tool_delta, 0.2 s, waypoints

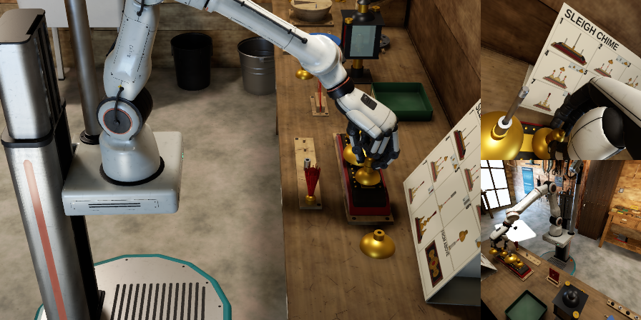R 306 913 1334, 0 100 2, 91 0 -41, 17, tips 21 47 176, 34 85 177, 8 85 177, -14 61 79, -31 59 72. Base. Camera 1040, -1 57 82, 100 1 0

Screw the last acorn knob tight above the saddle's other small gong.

R501502500499499524486t503518495i499493498m500493497r500500500l501500501 B500500500
